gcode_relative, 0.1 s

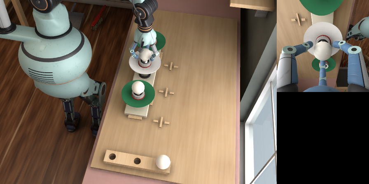R -79 -431 170, 0 -1 -100, 50 87 -1, 61, tips 0 -39 147, 33 19 147, -33 19 147. Base. Camera -1001 -625 1187, 57 14 -81, 23 -97 -1

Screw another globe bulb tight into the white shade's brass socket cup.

G91 G1 X0.0 Y0.0 Z0.0 A0.0 B0.0 C0.0 S60.8
